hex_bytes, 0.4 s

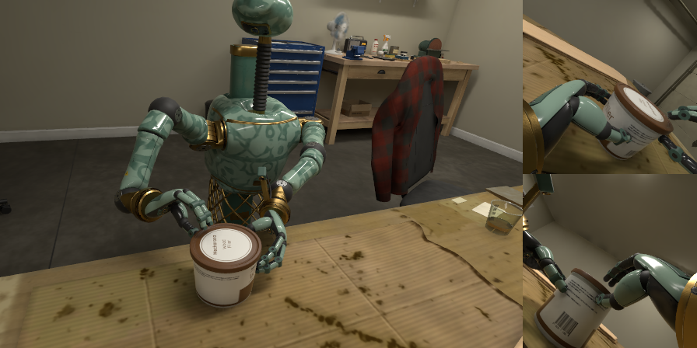R -72 336 455, 73 37 -57, 30 -93 -23, 25, tips 13 20 105, 18 58 105, 3 58 105. L 5 375 451, -75 17 -64, -65 0 76, 67, tips 12 -1 105, 18 -83 105, 3 -79 105. Camera 433, 4 44 90, 100 -9 0

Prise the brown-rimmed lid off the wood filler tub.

7FA83280C8008017FFB3C8008008008008008008008008007FE7FA7FA8028008005AD800800800800800800800800800
